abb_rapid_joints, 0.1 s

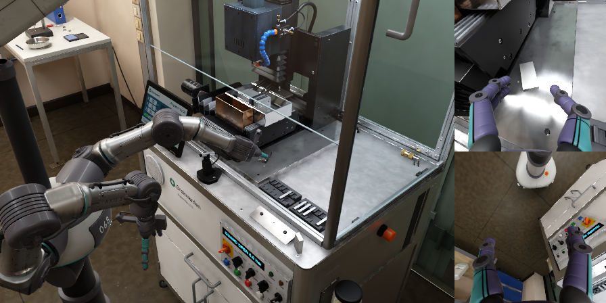R joints 158 18 46 113 -31 -67 -36, 261 -76 143, 0 0 -100, 0 100 0, 83, tips 0 -50 96, 8 49 97, -8 49 97. L joints 120 14 -7 60 109 43 -2, 484 429 77, 32 75 -57, 85 -49 -17, 48, tips 0 30 96, 8 -29 97, -8 -29 97. Torso joints 351. Camera 518 -706 849, -10 82 -56, 99 11 -2
T_ROB_R: MoveAbsJ [157.7,18.0,45.6,112.5,-30.9,-66.7,-35.8], vmax, fine, tool0;
T_ROB_R: g_MoveTo 83.2;
T_ROB_R: Set_thumb [0.0,-49.9,96.1];
T_ROB_R: Set_index [7.6,49.0,96.8];
T_ROB_R: Set_middle [-7.6,49.0,96.9];
T_ROB_L: MoveAbsJ [120.2,14.2,-6.9,60.1,108.6,43.2,-2.1], vmax, fine, tool0;
T_ROB_L: g_MoveTo 47.7;
T_ROB_L: Set_thumb [0.0,29.9,95.8];
T_ROB_L: Set_index [7.6,-28.9,96.8];
T_ROB_L: Set_middle [-7.6,-29.4,96.6];
Set_torso [351.1];

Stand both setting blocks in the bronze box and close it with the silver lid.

T_ROB_R: Set_index [7.6,49.0,96.9];
T_ROB_L: MoveAbsJ [116.2,15.5,-4.4,54.7,111.1,45.5,-5.0], vmax, fine, tool0;
T_ROB_L: g_MoveTo 47.9;
T_ROB_L: Set_thumb [0.0,29.5,95.7];
T_ROB_L: Set_index [7.6,-28.9,96.6];
T_ROB_L: Set_middle [-7.6,-29.1,96.3];
